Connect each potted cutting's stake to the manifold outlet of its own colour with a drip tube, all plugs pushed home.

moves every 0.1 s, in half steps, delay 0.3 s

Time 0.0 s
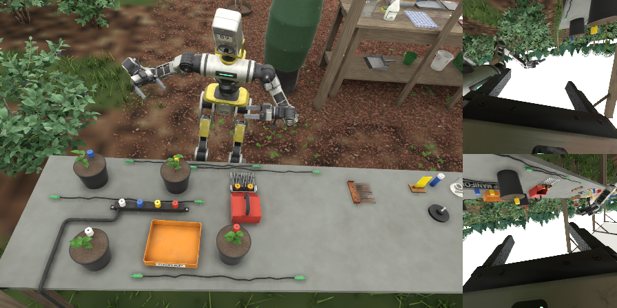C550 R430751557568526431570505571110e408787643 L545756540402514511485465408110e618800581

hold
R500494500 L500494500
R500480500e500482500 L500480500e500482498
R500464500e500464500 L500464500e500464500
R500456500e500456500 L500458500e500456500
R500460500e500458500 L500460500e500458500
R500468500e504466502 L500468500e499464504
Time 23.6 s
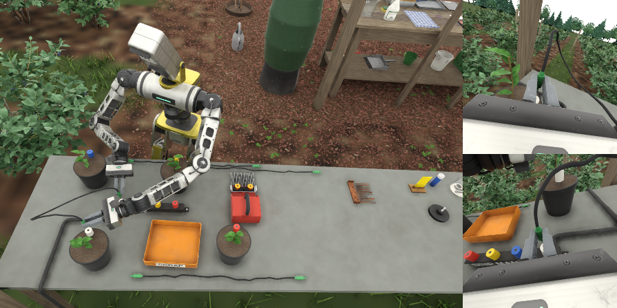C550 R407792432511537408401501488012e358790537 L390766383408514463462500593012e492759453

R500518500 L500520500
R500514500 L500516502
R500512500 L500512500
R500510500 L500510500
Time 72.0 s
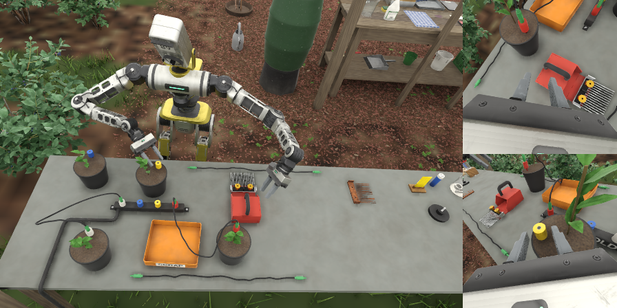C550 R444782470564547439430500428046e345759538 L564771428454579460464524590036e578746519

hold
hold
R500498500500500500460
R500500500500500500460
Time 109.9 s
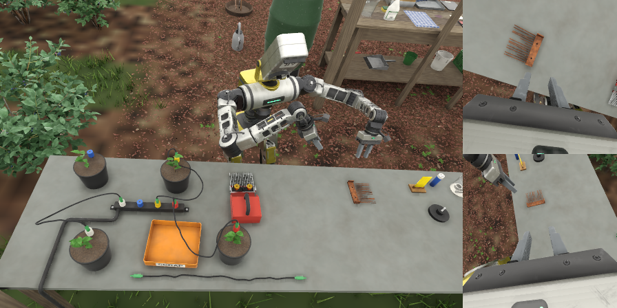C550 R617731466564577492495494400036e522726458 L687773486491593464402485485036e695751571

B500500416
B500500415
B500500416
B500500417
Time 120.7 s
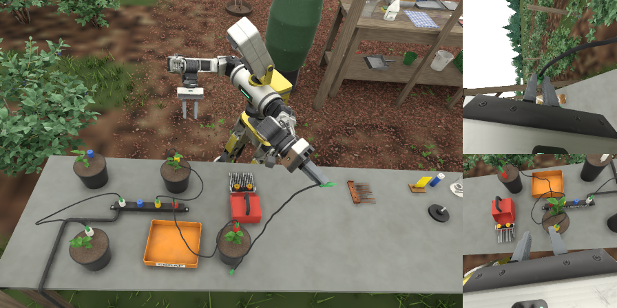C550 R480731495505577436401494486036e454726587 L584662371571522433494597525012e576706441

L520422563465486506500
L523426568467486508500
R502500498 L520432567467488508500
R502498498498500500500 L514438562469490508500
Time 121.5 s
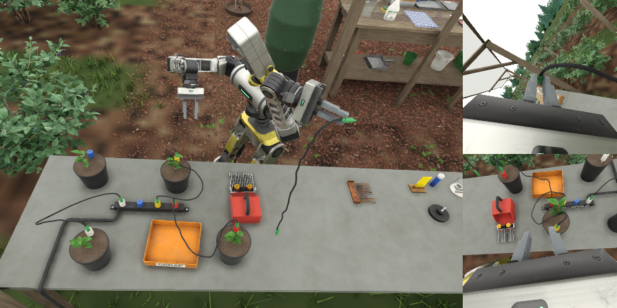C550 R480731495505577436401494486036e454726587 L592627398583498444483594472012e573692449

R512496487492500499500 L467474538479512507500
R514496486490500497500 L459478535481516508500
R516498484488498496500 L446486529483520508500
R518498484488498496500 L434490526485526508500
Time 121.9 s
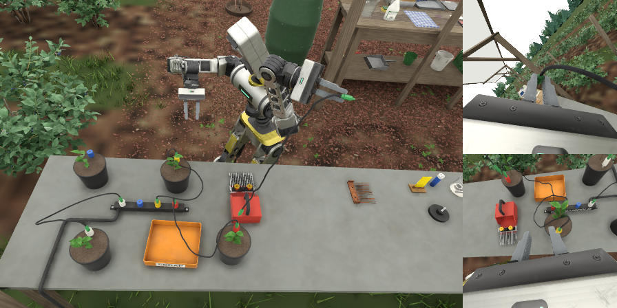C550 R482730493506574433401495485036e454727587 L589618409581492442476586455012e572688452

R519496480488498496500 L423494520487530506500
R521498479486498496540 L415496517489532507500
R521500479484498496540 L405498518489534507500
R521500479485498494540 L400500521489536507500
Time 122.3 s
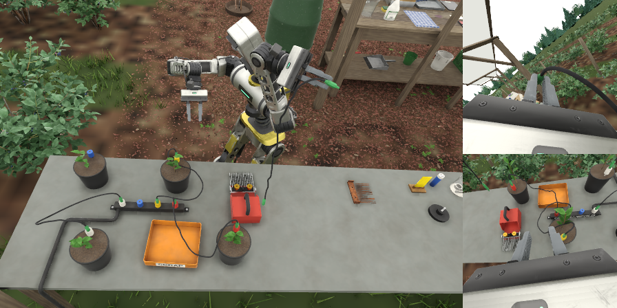C550 R486730490508568427401496485036e454730586 L578614416572488431464578449012e568687455

R521500477486498496534 L402500526489536507500
R521502477486498496500 L406500526489534507500
R517502478486500496500 L410498527489532505500
R515502480488500496500 L416498527492530503500e474502515
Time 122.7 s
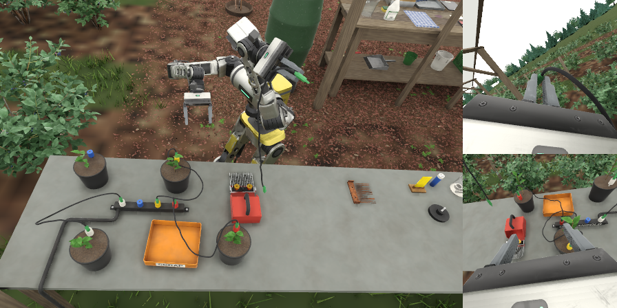C550 R490729485512559420401498484094e454733584 L557614421553485416447571454012e559687458

R514502484490498497500 L426498527491526505500
R514502486490498497500 L434498524493522505500
R512502487492498497500 L441500521494520503500
R509502489492500499500 L449500520494516501500
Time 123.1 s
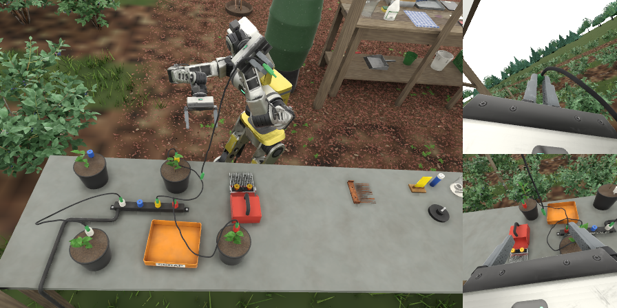C550 R494730481513552415401499484110e455737581 L539614426534480408436566462012e551688462

R507504489494500499500 L461500517496514501500
R505502493496500499500 L468500514498512502500
R503502494496500499500 L476498511498508502500
R502502496 L485500506498504502500
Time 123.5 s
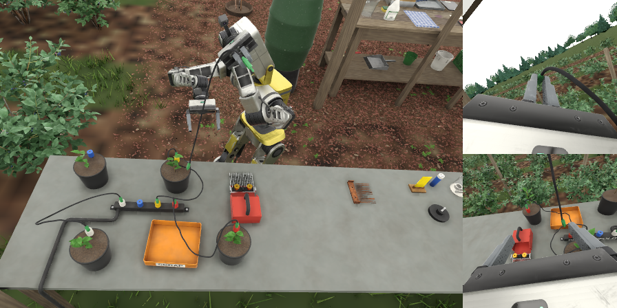C550 R497730477515545412402500483110e456740580 L524614432517475405427562470012e546689465

R502500498 L494500503
hold
hold
hold
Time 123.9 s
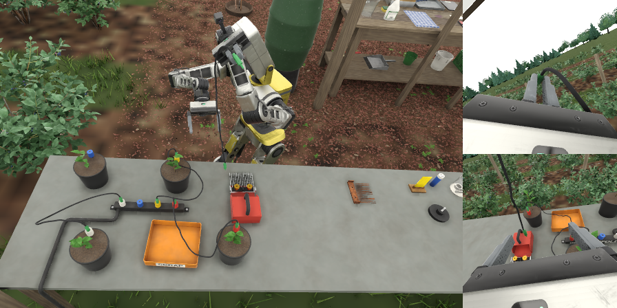C550 R498731476516542411402500482110e456742579 L518614434512474404425561474012e544689466

hold
L500500500
hold
hold
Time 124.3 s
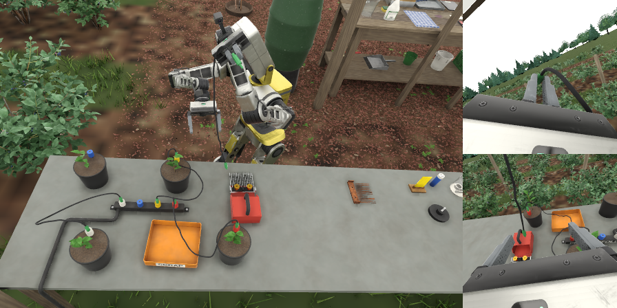C550 R498730476516542411402500482110e457742579 L518614434511473404425561474012e544689466

hold
hold
hold
hold
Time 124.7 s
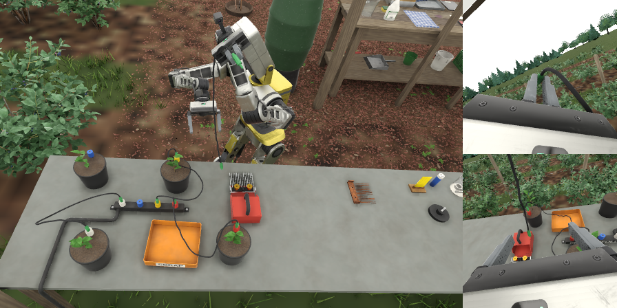C550 R498730476516542411402500482110e456742579 L518614434511473404425561474012e544689466

hold
hold
hold
hold
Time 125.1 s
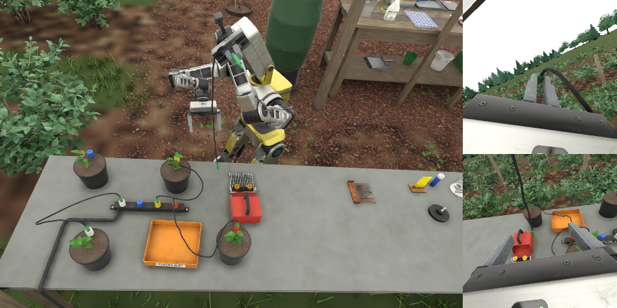C550 R498730476516542411402500482110e456742579 L518614434511473404425561474012e544689466

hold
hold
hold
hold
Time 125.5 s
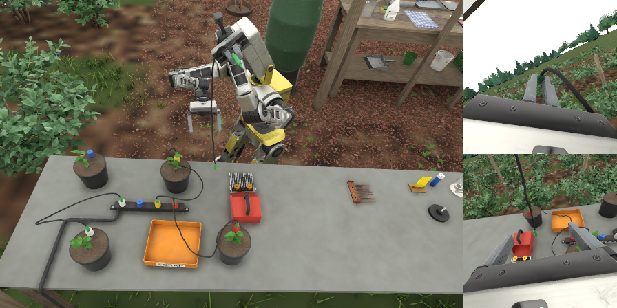C550 R498730476516542411402500482110e456742579 L518614434511473404425561474012e544689466

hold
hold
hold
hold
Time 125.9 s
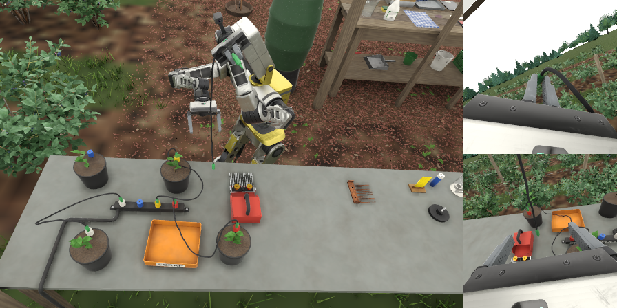C550 R498730476516542411402500482110e456742579 L518614434511473404425561474012e544689466

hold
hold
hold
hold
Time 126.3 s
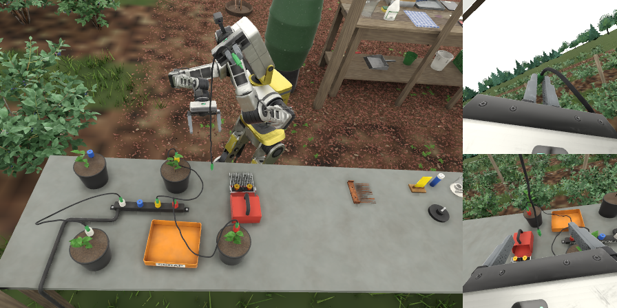C550 R498730476516542411402500482110e456742579 L518614434511473404425561474012e544689466

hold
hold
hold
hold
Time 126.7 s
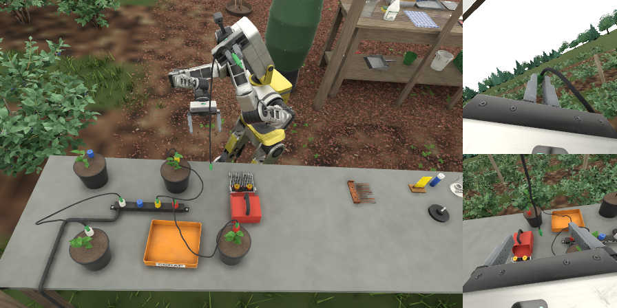C550 R498730476516542411402500482110e456742579 L518614434511473404425561474012e544689466

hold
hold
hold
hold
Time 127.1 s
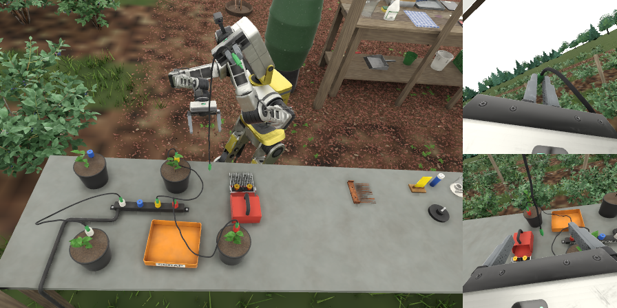C550 R498730476516542411402500482110e456742579 L518614434511473404425561474012e544689466

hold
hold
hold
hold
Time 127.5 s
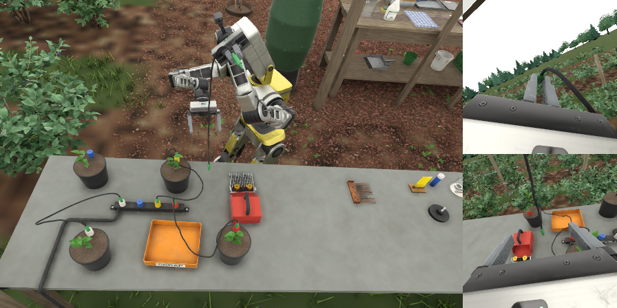C550 R498730476516542411402500482110e456742579 L518614434511473404425561474012e544689466

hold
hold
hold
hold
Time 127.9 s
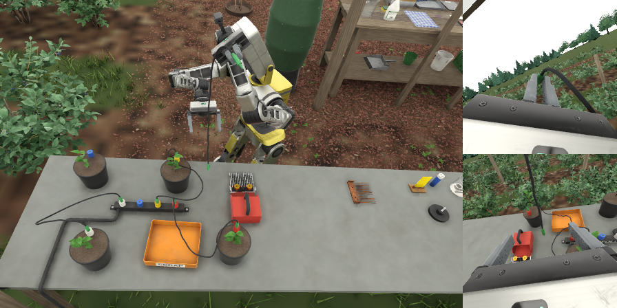C550 R498730476516542411402500482110e456742579 L518614434511473404425561474012e544689466

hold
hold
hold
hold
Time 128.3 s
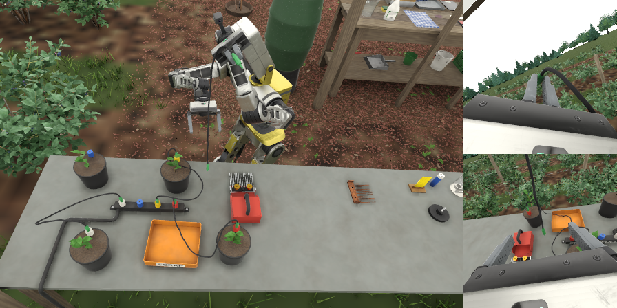C550 R498730476516542411402500482110e456742579 L518614434511473404425561474012e544689466

R502502488
R505502474
R508502457
R510504437
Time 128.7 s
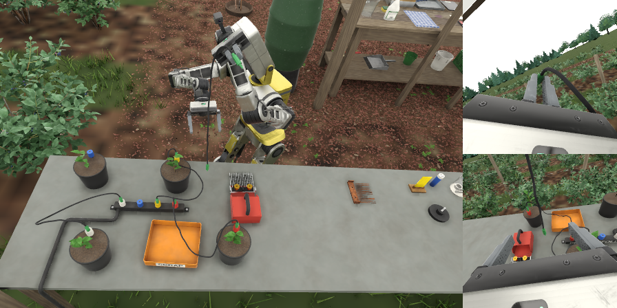C550 R498730476516542411402500482110e456742579 L518614434511473404425561474012e544689466

R515506419500500498500
R518506408
R518508406
R516514409500500500494e544488441
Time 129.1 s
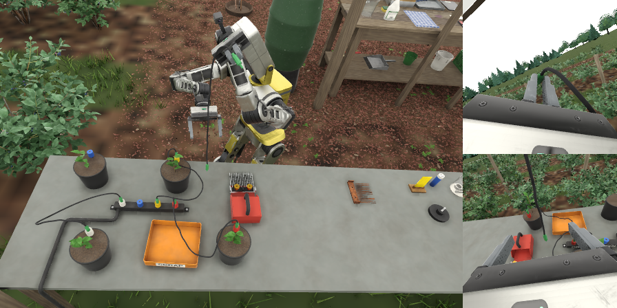C550 R500731466516543411402500482110e460741571 L518614434511473404425561474012e544689466

R512526425e538494455
R509538445498500500463
R506556467
R502568482500502502462
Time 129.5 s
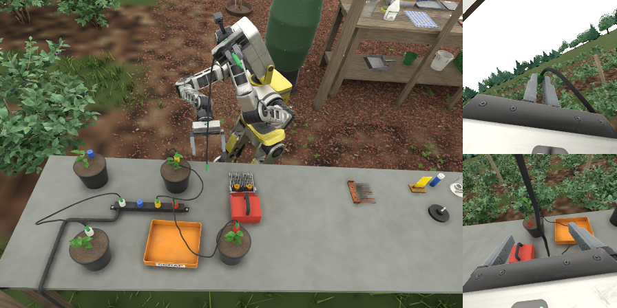C550 R503733448516543411402501482110e469739556 L518614434512474404425561474012e544690466

R501574492
R501576496500500500488
R499568504
R499554510
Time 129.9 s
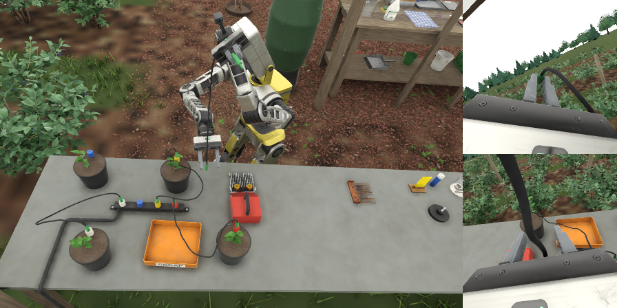C550 R505743438516542411402501482055e474743552 L518614434511473404425561474012e544689466

R498538516
R495524522
R494510528
R494504531
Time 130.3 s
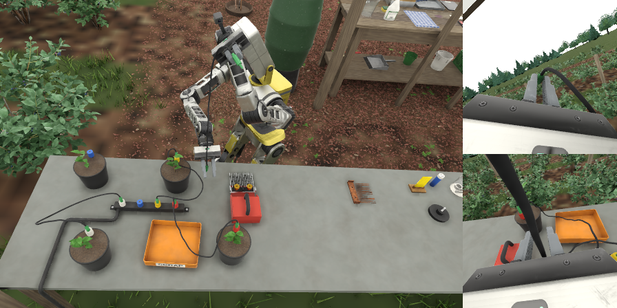C550 R505760438516542411402500482028e475752554 L518614434511473404425561474012e544689466

R494500528
R497500522
R498500516
R499500510
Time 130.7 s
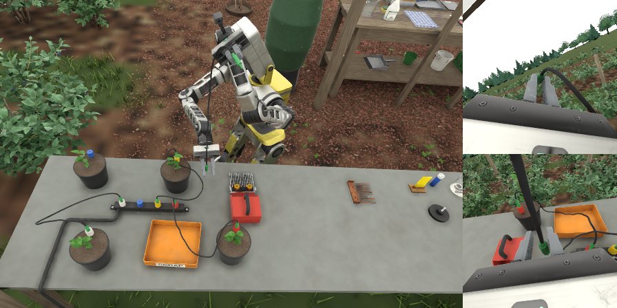C550 R504763444516543411402500483028e471756559 L518614434511473404425561474012e544689466

hold
R498500502
hold
hold
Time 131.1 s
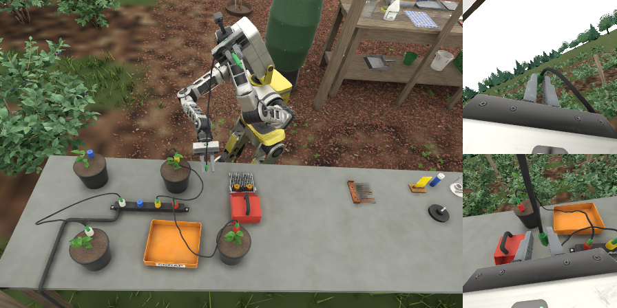C550 R503763447516543411402500482028e470757562 L518614434511473404425561474012e544689466

R498496502500502500500
R494492503498504502500
R494492503
R494494503500502500500
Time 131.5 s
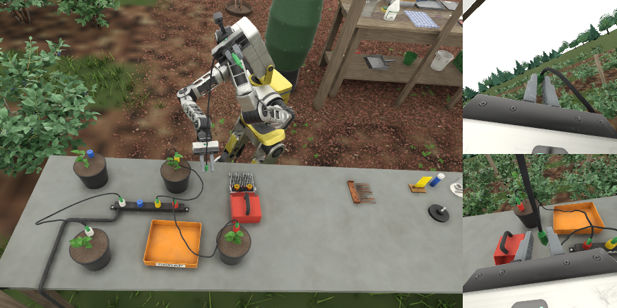C550 R503763448516543411402500483028e469757562 L518614434511473404425561474012e544689466

hold
hold
R500500500500500500472
hold
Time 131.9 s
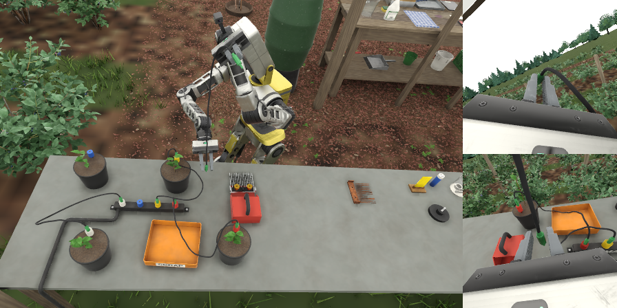C550 R502762448514542410401500485028e469757563 L518614434511473404425561474012e544689466

hold
hold
R500498500
R500492500 L500508500
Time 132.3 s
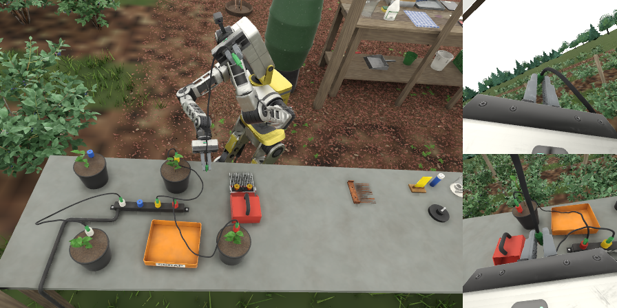C550 R501761448514542410401500485012e469757563 L518614434511473404425561474012e544689466

R501482504e494482497 L496518499502500500500
R500462512505500495500 L482534498506504501500
R499444526507498489500 L466548498512508502500
R498432544511494481500 L442554498520512503500
R498428558513492477500 L421558500526516503500
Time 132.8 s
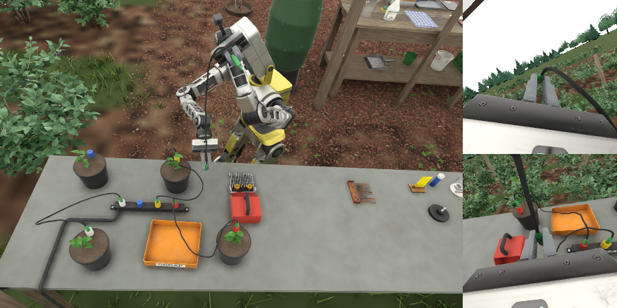C550 R502759449514542410401500485012e468755563 L518615434511474404425561475012e543691465

R495426566515492476500 L413560503530518504500
R495426570513492476500 L413562503529520506500
R493428572511492479500 L417564505529520506500
R489430571508492483500 L418566508531520506500
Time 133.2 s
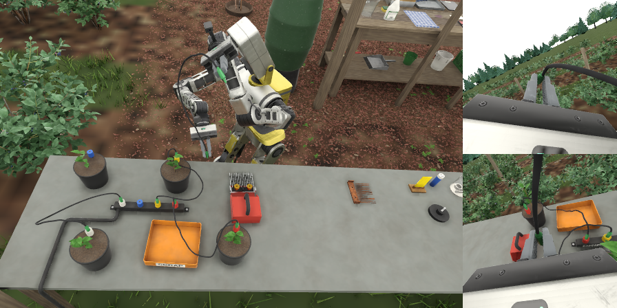C550 R501745458522547414403514482012e463747566 L506627434503487401422562490012e538694468

R485430571506492487500 L420568512531520506500
R481432572503494490500 L423570516529520506500
R478432574498494498500 L427574519529520508500
R476434574494492503500 L429578521529520508500
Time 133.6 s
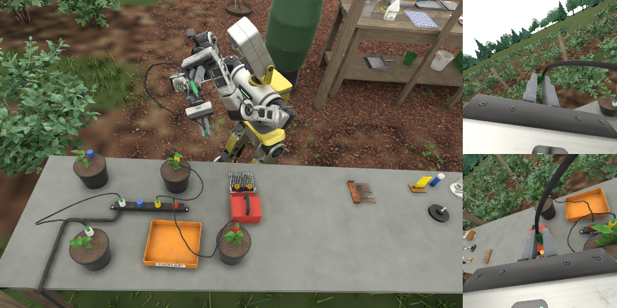C550 R500731472533549420407529479012e458741574 L489639435490507401420559512012e530696476

R472436575491492509500 L430580525529522508500
R468438575490492513500 L434582530529522510500
R466440574488492519500 L439586532529520510500e480542497
R464440574483492522500 L441588533529520508500
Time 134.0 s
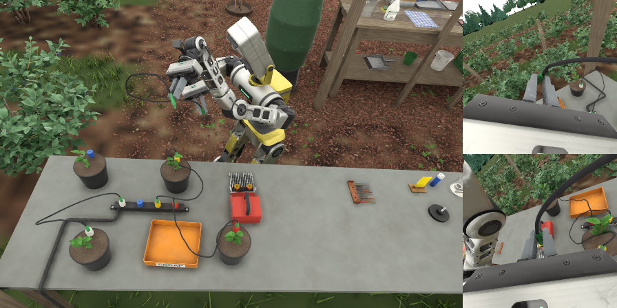C550 R495714490540547422409533473012e455737583 L470658439473531409421547540012e525700481

R462444572483492524500e493482552 L445584533527520508500
R463452566485494524500 L453576534525518509500
R473464549489496519500 L466558526517512506500
R484478528493498511500 L480536518512508504500
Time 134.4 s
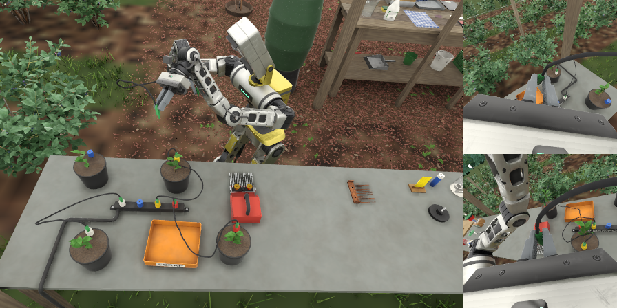C550 R487700507539544419408517465012e452733594 L456677446457548424427530561012e521710481

R492490513 L491518507
hold
R500500498500500500500
hold
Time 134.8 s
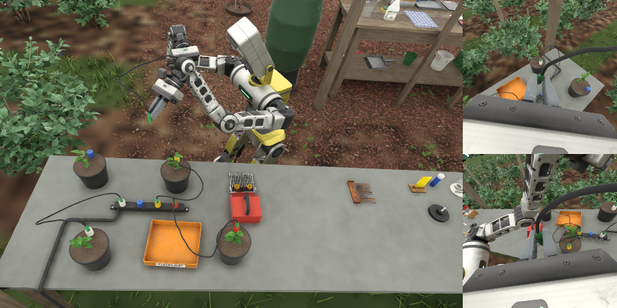C550 R481692518535542417408501461012e452730601 L448690452447555436432517571012e518719482

hold
R500500500
hold
hold
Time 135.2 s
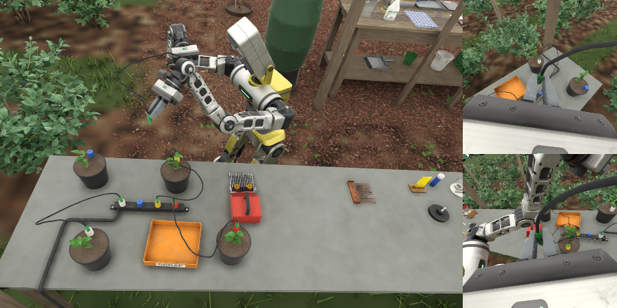C550 R481692518535542416408500461012e452730602 L448691452446556437432517572012e518720482

hold
hold
hold
hold
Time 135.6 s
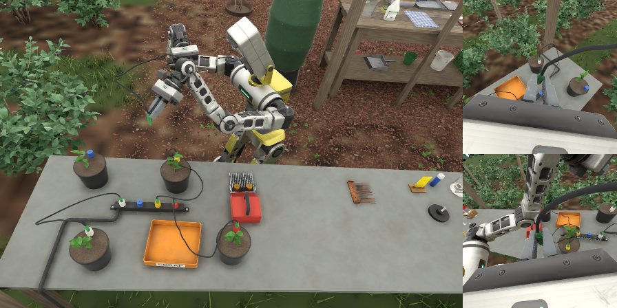C550 R481692518535542416408500461012e452730602 L448691452447556436432517572012e518720482

hold
hold
hold
B500500496
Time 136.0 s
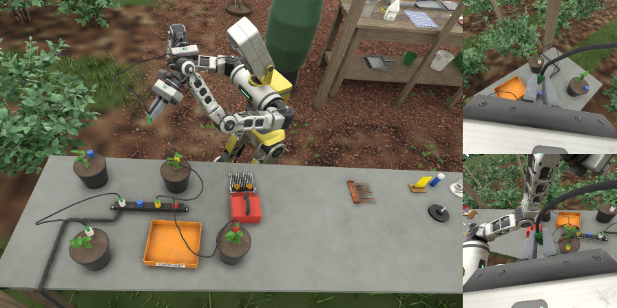C550 R481692518535542416408500461012e452730602 L448691452447556436432517572012e518719482

B500500486
L500500502 B500500473
R498500504 L498500504 B500500460
L497500506 B500500449
B500500440
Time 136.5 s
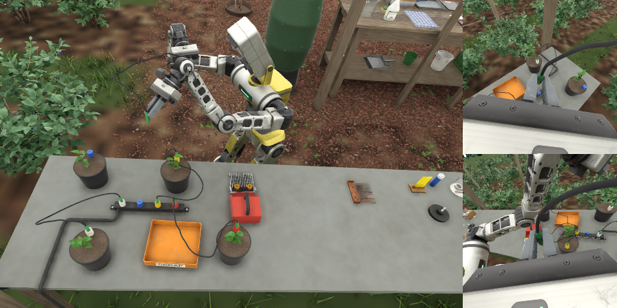C550 R480692521533542415407500464012e452730604 L445691455445556438434517574012e516720483

L500498502 B500500433
B500500429
B500500427
L500500502500502500500 B500500428
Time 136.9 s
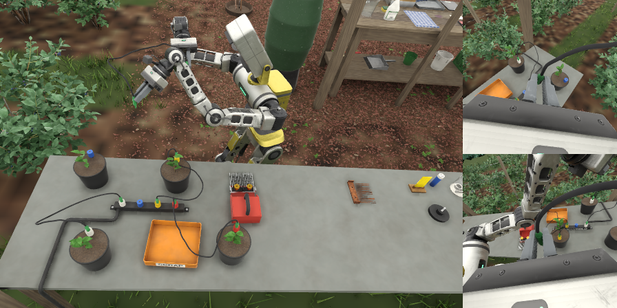C550 R473692536518542411402500480012e460730620 L428691477435556448447517583012e505719491

B500500431
B500500438
L500500498 B500500446
B500500456
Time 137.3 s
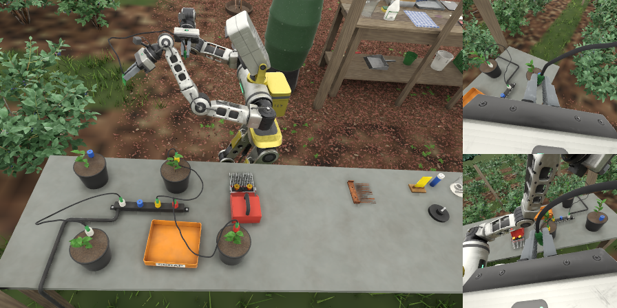C550 R470692555500542409400500500012e475730643 L414690506426556462465517592012e490719507

L501500496 B500500468
R500500498 B500500481
L501500496
R501500496 L501500496 B504500500
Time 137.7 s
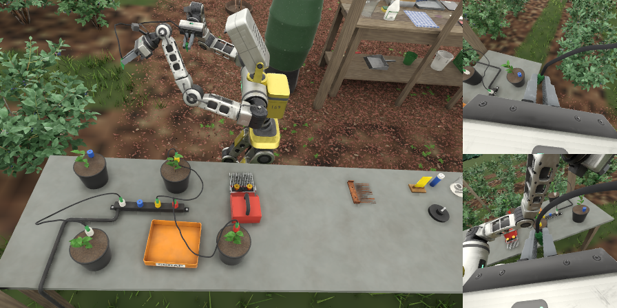C550 R470692572485542410401500517012e490730657 L406690533421556475482517597012e482719521

B511500501
B518500500
L496504501500498500500 B524500500
B530500500
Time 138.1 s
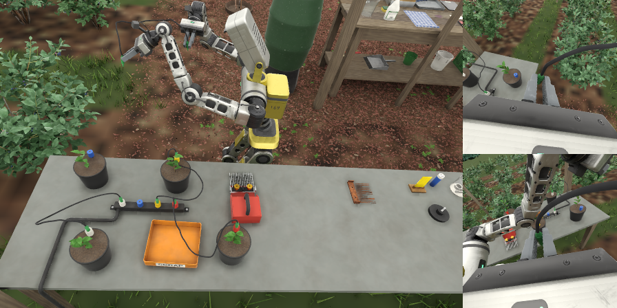C550 R469692574482542411402500520012e492730660 L405690538420556478485517597012e480720523

B537500499
L498500500 B542500499
B547500500
B552500500
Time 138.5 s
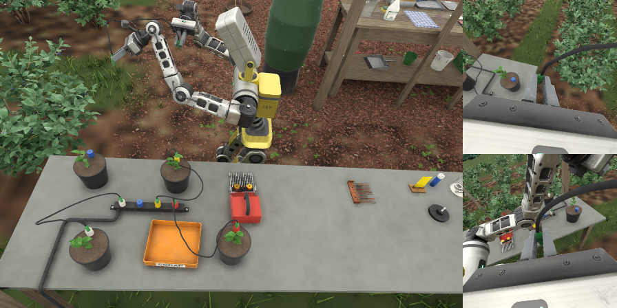C550 R460692575482542411402500520012e482730660 L395690538420556477484517597012e469720524

B556500499
B560500499
B563500499
B566500500
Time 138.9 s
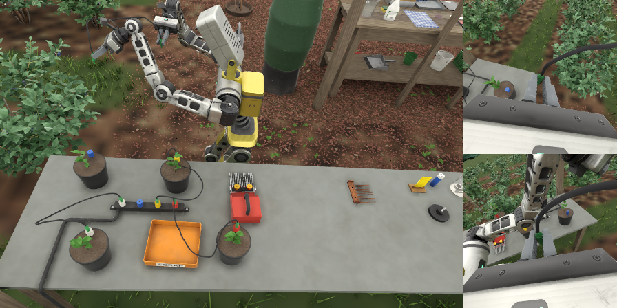C550 R436692576482542411402500520012e462730661 L372690539420556478484517597012e449720524

B568500500
B570500499
B571500499
B571500499
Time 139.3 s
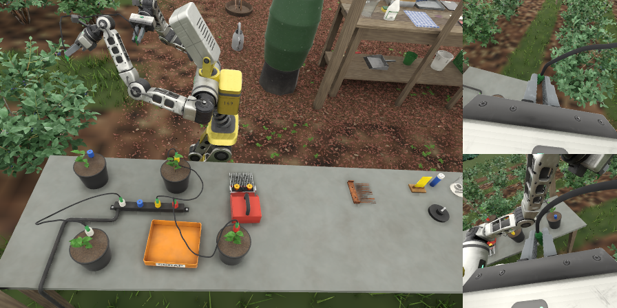C550 R407692577482542411402500520012e434730662 L343690540420556478485517597012e421720526

B571500499
B570500499
B568500500
B566500500
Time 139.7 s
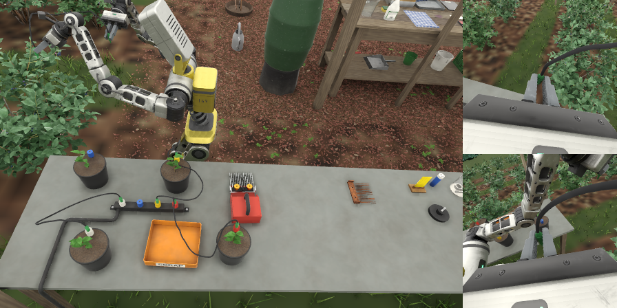C550 R375692578481542411402500521012e403730663 L311690542420556478485517597012e389720527

B563500499
B560500499
B556500500
B552500500
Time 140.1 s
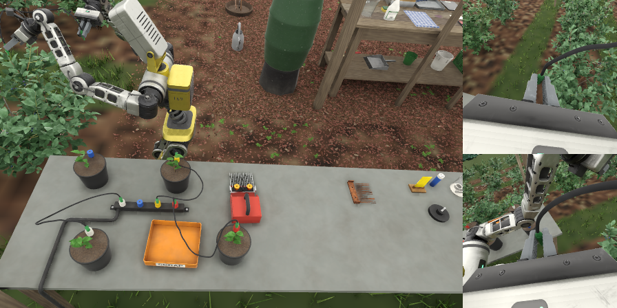C550 R345692580481542411402500521012e372730665 L281690544420556478485517597012e359720528

B547500499
B542500499
B536500500
B530500500
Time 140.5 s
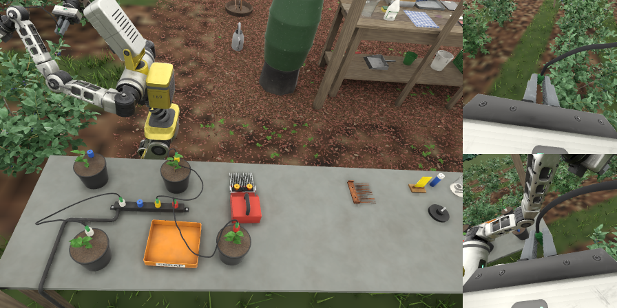C550 R321692581481542411402500521012e347730666 L256691545420556478485517597012e333720530

B524500500
B518500500
B511500500
hold
